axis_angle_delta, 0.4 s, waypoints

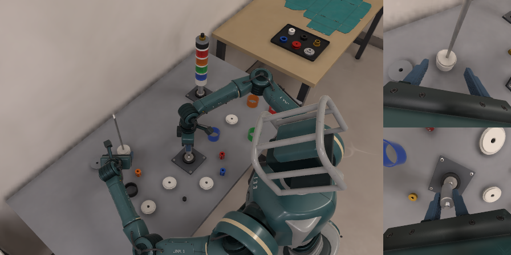R 476 -46 95, 1 -1 -100, -61 79 -1, 25. L 671 157 73, 50 -58 -64, -76 -65 0, 78. Base. Camera -38 552 1239, 39 -47 -79, -77 -64 0

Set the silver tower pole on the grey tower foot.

right position: -0.7 0.6 0.1; rotation: 0.13 0.11 0.99 3.0; gripper: 1.6
left position: 0.0 0.0 0.0
base: 0.0 0.0 0.0
